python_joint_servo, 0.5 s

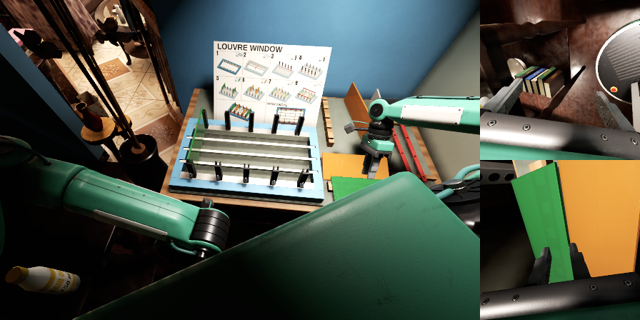R joints 30 84 -65 89 103 -86 -63, 307 -581 60, -51 28 -81, 72 -39 -58, 28. L joints 77 4 -120 123 -111 100 -97, 298 65 90, 16 46 -87, -66 -61 -44, 110. Torso joints 792. Base. Head -24 56. Camera 120 -32 712, 52 -22 -83, -40 -92 0
right.servo_j([0.527, 1.469, -1.139, 1.557, 1.805, -1.494, -1.096])
right.gripper.move(0.028)
left.servo_j([1.344, 0.076, -2.096, 2.152, -1.934, 1.753, -1.702])
left.gripper.move(0.110)
torso.move(0.792)
base.move(0.000, 0.000, 0.000)
head.move(-0.411, 0.969)

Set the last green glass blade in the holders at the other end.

right.servo_j([0.520, 1.465, -1.143, 1.558, 1.800, -1.481, -1.095])
left.servo_j([1.344, 0.075, -2.095, 2.152, -1.933, 1.753, -1.702])
head.move(-0.412, 0.968)
